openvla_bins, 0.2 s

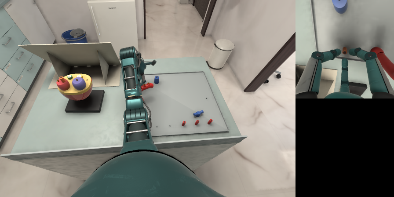R -57 -96 803, 0 58 81, -28 78 -56, 25, tips 0 -21 152, 18 11 152, -18 10 153. Base. Head -5 54. Camera 1506, 0 -58 -81

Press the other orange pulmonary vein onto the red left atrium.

128 128 128 128 128 128 43 128 128 128 128 128 128 128 128 128 128 128 128 128 128
